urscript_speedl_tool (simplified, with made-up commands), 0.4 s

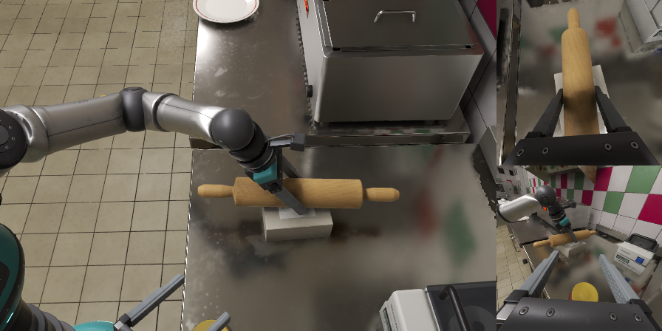R -77 650 248, 63 22 74, 76 -2 -64, 80. L 94 758 504, 54 84 -1, -3 0 -100, 56. Camera 829, -1 80 61, 100 1 0

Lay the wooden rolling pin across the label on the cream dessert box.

right: speedl(in_tool([0.000, 0.000, 0.000, 0.00, 0.00, 0.00]), a=5)
right: rq_move(0)
left: speedl(in_tool([-0.001, 0.001, 0.001, 0.00, -0.01, 0.00]), a=5)
left: rq_move(0)
